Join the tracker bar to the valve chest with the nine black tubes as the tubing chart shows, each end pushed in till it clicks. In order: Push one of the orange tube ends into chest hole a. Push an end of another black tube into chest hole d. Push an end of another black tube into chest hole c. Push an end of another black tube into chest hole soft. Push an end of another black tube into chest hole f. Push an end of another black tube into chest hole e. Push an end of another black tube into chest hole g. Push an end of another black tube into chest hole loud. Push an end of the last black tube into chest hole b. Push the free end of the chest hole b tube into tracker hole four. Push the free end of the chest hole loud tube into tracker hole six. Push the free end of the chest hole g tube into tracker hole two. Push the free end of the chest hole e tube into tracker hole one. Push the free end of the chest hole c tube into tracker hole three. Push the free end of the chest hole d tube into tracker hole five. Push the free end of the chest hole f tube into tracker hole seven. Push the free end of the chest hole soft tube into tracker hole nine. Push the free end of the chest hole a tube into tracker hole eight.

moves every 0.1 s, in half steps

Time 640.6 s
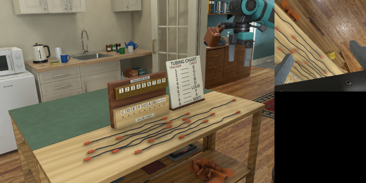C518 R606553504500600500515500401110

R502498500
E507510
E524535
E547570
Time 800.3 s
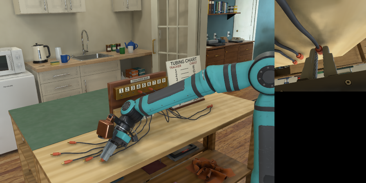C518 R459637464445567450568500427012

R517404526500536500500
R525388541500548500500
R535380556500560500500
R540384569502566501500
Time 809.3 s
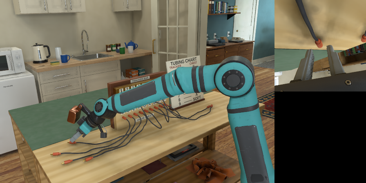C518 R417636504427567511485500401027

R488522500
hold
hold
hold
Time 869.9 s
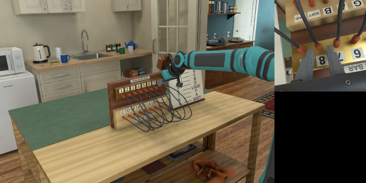C518 R530591572456567560419500441026

R541428389
R541430362
R538442342
R535454333500500500540
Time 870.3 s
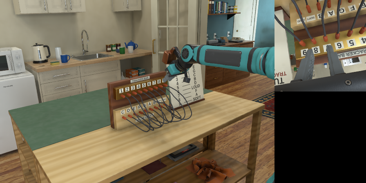C518 R535581554456567560419500441026

R530466329500500500540
R527476330498500499540
R523484339498498499540
R520490359498498499540
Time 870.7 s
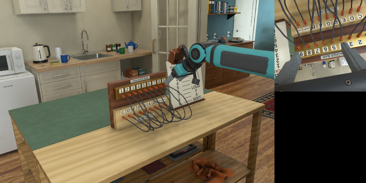C518 R539577531456567561419500441079

R517496389500498500520
R512498419
R507500450
hold
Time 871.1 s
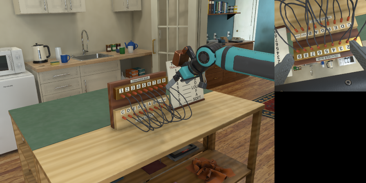C518 R542576512456566561419501441110

R502498491497500500500
hold
hold
hold
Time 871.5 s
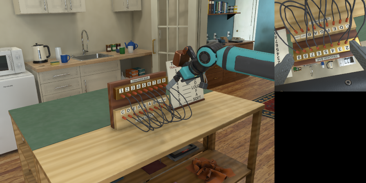C518 R542576511456567560419500441110

hold
hold
hold
R500500503
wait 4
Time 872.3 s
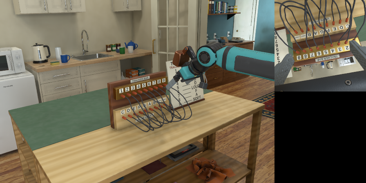C518 R542576511456567560419500441110

hold
hold
hold
hold
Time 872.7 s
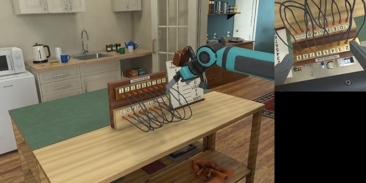C518 R542576511456567560419500441110

done
